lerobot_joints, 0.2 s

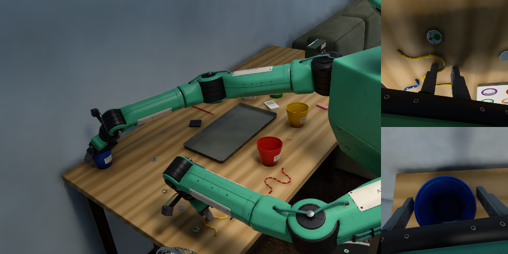R joints 76 42 -75 47 -137 69 67, 820 -608 911, 36 -51 -78, -82 -57 -1, 110. L joints 76 -8 -83 56 -88 95 73, 570 -161 865, -33 -5 -94, 16 -99 0, 24. Torso joints 606. Base. Camera 833 599 1680, -26 -81 -53, -92 37 -11
{"right_j1.pos": 76.3, "right_j2.pos": 42.4, "right_j3.pos": -74.9, "right_j4.pos": 47.4, "right_j5.pos": -136.6, "right_j6.pos": 68.8, "right_j7.pos": 67.2, "right_grip.pos": 100, "left_j1.pos": 75.7, "left_j2.pos": -8.0, "left_j3.pos": -82.7, "left_j4.pos": 56.2, "left_j5.pos": -88.4, "left_j6.pos": 95.3, "left_j7.pos": 73.2, "left_grip.pos": 22, "t1.pos": 606.2, "forward.pos": 0.0, "left.pos": 0.0, "turn_left.pos": 0.0}

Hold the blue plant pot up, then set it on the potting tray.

{"right_j1.pos": 76.4, "right_j2.pos": 42.3, "right_j3.pos": -74.9, "right_j4.pos": 47.3, "right_j5.pos": -136.5, "right_j6.pos": 68.8, "right_j7.pos": 67.0, "right_grip.pos": 95, "left_j1.pos": 75.5, "left_j2.pos": -7.9, "left_j3.pos": -82.8, "left_j4.pos": 56.5, "left_j5.pos": -88.5, "left_j6.pos": 95.1, "left_j7.pos": 73.3, "left_grip.pos": 17, "t1.pos": 605.7, "forward.pos": 0.1, "left.pos": -0.1, "turn_left.pos": 0.0}
